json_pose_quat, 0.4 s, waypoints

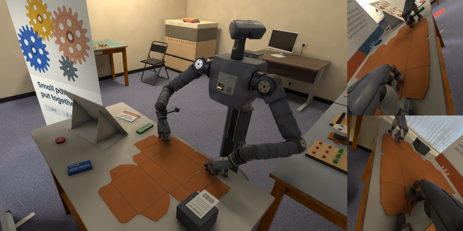R 458 -138 799, 5 8 -100, 48 87 10, 30, tips 16 16 107, 16 78 108, 6 44 74, -10 40 66, -22 39 60. L 450 228 799, 6 -9 -99, -52 85 -10, 30, tips 16 -16 107, 16 -77 108, 6 -44 74, -10 -40 66, -22 -39 59. Base. Camera 1130 635 1559, -60 -64 -49, -74 67 3
{"right": {"position": [0.458, -0.138, 0.799], "rotation": [0.016, 0.250, 0.967, 0.047], "gripper": 0.030, "thumb": [0.016, 0.016, 0.107], "index": [0.016, 0.078, 0.108], "middle": [0.006, 0.044, 0.074], "ring": [-0.010, 0.040, 0.066], "little": [-0.022, 0.039, 0.060]}, "left": {"position": [0.450, 0.228, 0.799], "rotation": [0.016, -0.269, 0.962, -0.049], "gripper": 0.030, "thumb": [0.016, -0.016, 0.107], "index": [0.016, -0.077, 0.108], "middle": [0.006, -0.044, 0.074], "ring": [-0.010, -0.040, 0.066], "little": [-0.022, -0.039, 0.059]}, "base": [0.000, 0.000, 0.000]}

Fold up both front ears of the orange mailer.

{"right": {"position": [0.459, -0.128, 0.802], "rotation": [0.012, 0.255, 0.966, 0.050], "gripper": 0.029, "thumb": [0.016, 0.016, 0.106], "index": [0.016, 0.077, 0.108], "middle": [0.006, 0.043, 0.075], "ring": [-0.010, 0.041, 0.066], "little": [-0.021, 0.039, 0.059]}, "left": {"position": [0.451, 0.219, 0.803], "rotation": [0.015, -0.275, 0.960, -0.051], "gripper": 0.029, "index": [0.016, -0.078, 0.109], "middle": [0.006, -0.044, 0.075], "little": [-0.021, -0.039, 0.060]}, "base": [0.000, 0.000, -0.001]}
